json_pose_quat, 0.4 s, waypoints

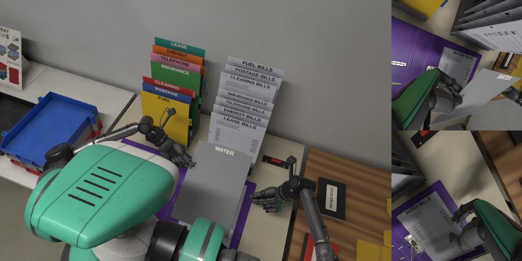R 403 -300 111, -22 84 -49, 26 -43 -86, 24, tips 15 27 124, 24 67 126, 7 67 126, -10 40 66, -21 39 60. L 407 -50 193, -40 -91 -10, -35 5 93, 0, tips 14 -41 124, 26 -51 125, 2 -51 124, -10 -40 61, -20 -37 56. Base. Camera -153 -252 1137, 59 20 -78, 35 -94 2
{"right": {"position": [0.403, -0.300, 0.111], "rotation": [0.505, -0.846, -0.172, 0.026], "gripper": 0.024, "thumb": [0.015, 0.027, 0.124], "index": [0.024, 0.067, 0.126], "middle": [0.007, 0.067, 0.126], "ring": [-0.010, 0.040, 0.066], "little": [-0.021, 0.039, 0.060]}, "left": {"position": [0.407, -0.050, 0.193], "rotation": [0.669, 0.690, -0.275, -0.020], "gripper": 0.000, "thumb": [0.014, -0.041, 0.124], "index": [0.026, -0.051, 0.125], "middle": [0.002, -0.051, 0.124], "ring": [-0.010, -0.040, 0.061], "little": [-0.020, -0.037, 0.056]}, "base": [0.000, 0.000, 0.000]}

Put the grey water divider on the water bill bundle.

{"right": {"position": [0.404, -0.295, 0.183], "rotation": [0.597, -0.756, -0.267, -0.003], "thumb": [0.015, 0.028, 0.124], "ring": [-0.010, 0.040, 0.065]}, "left": {"position": [0.407, -0.049, 0.193], "rotation": [0.670, 0.690, -0.275, -0.020], "thumb": [0.019, -0.072, 0.108], "index": [0.020, -0.037, 0.118], "middle": [0.005, -0.039, 0.117], "little": [-0.019, -0.038, 0.056]}}
